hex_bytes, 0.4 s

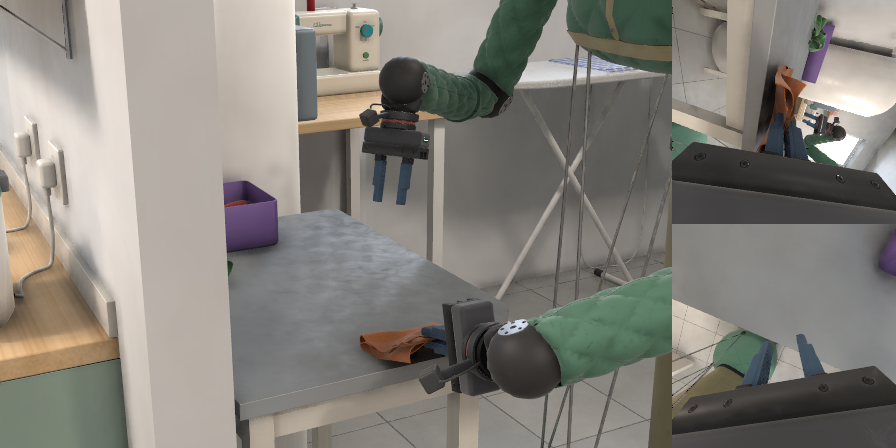R 89 467 1672, -13 96 -24, -87 0 48, 35. L 120 523 1179, -42 25 87, -10 -97 22, 4. Base. Camera 560, 0 30 96, 100 2 0

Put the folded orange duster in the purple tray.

800800800800800800ADD81E998807A6179B832FFF800800800
